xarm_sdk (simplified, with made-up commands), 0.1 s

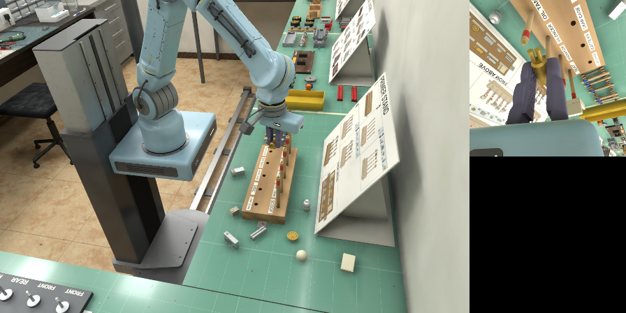R 465 -180 194, 0 -1 -100, -94 33 0, 12. Base. Camera 587 -936 743, -23 76 -61, 97 23 -7
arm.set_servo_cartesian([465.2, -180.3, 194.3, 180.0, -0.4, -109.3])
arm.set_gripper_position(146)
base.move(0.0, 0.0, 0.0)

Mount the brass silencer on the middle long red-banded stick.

arm.set_servo_cartesian([482.2, -142.5, 185.4, 180.0, 0.2, -94.3])
arm.set_gripper_position(0)
base.move(0.0, 0.2, 0.0)
